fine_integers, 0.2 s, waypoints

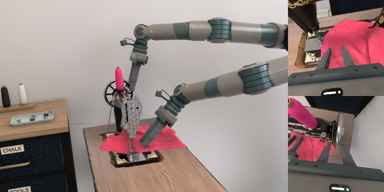R 837 -294 960, 31 0 -95, 0 -100 0, 38. L 847 -39 778, 71 -1 -71, -1 -100 1, 38. Camera 1127 1382 1334, -20 -95 -24, -97 22 -8
83651,-29413,95955,31006,-47,4950,3795,84693,-3890,77771,28952,-65,11997,3801

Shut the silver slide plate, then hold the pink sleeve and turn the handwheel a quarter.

83318,-29373,97099,31006,-53,4939,3795,84479,-3852,79021,28981,-31,11862,3800
